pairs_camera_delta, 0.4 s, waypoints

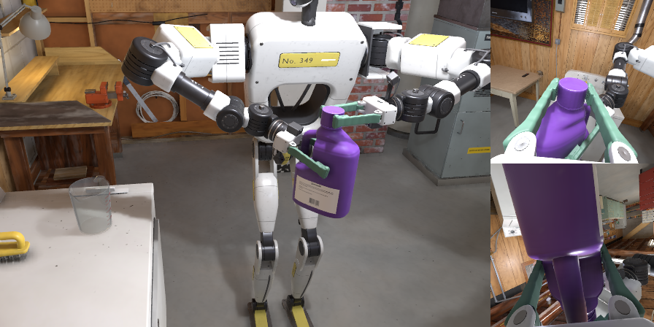R 232 -1 1167, 79 50 -37, 58 -37 73, 98. L 220 -120 1114, -94 14 -30, -34 -44 83, 53. Camera 837, 2 -89 -46

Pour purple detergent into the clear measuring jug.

R: position x=+1 y=-4 z=+1 rotation rx=+0.7 ry=-0.1 rz=+0.6 grip=-10 | L: position x=+1 y=+0 z=-2 rotation rx=+0.1 ry=-20.3 rz=-10.1 grip=-9
